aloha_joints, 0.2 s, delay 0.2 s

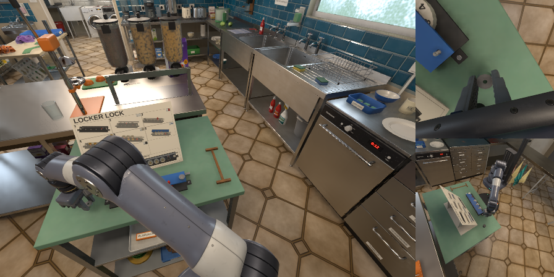R joints -40 59 53 0 68 -19, 518 389 52, 0 0 -100, -86 51 0, 25. Torso joints 521. Base. Camera 17 120 693, 67 -31 -67, -42 -91 0
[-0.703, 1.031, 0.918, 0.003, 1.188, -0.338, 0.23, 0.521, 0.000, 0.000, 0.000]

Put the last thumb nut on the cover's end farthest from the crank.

[-0.664, 0.948, 0.955, 0.003, 1.237, -0.589, 0.00, 0.521, 0.000, 0.000, 0.000]
